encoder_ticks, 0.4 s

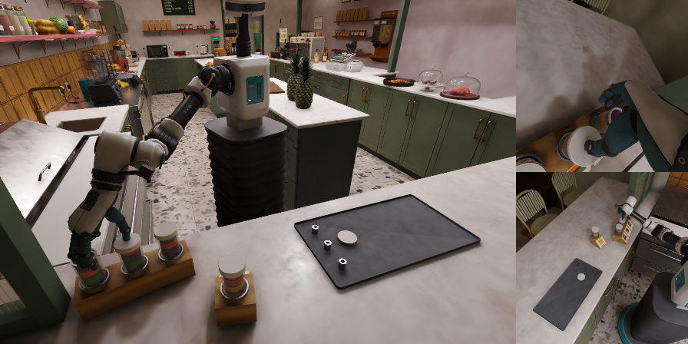R joints 32 52 73 21 -86 44, 459 -663 164, 0 3 -100, 48 -87 -3, 70, tips 16 3 124, 23 89 125, 7 89 126, -10 41 66, -22 39 59. Torso joints 429. Base. Camera 994 -622 580, -73 49 -48, 57 82 -2
2417,2641,2883,2288,1075,2544,70,16,3,124,23,89,125,7,89,126,-10,41,66,-22,39,59,429,0,0,2048

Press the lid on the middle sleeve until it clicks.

2384,2645,2910,2279,1085,2566,65,13,8,125,24,89,126,7,88,126,-10,41,65,-21,39,59,428,0,0,2048
